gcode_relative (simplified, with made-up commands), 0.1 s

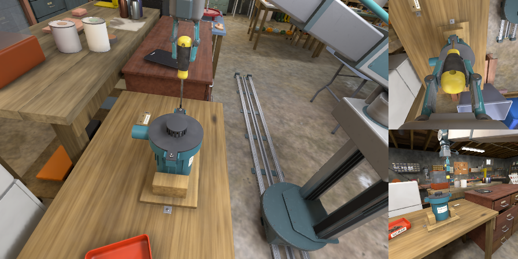R 805 65 409, 0 0 -100, -99 13 0, 34. Base. Camera 777 561 607, -4 -73 -69, -99 -5 11

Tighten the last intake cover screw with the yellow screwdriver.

G91 G1 X0.0 Y0.6 Z-3.7 A-0.3 B0.1 C2.5 S0.0
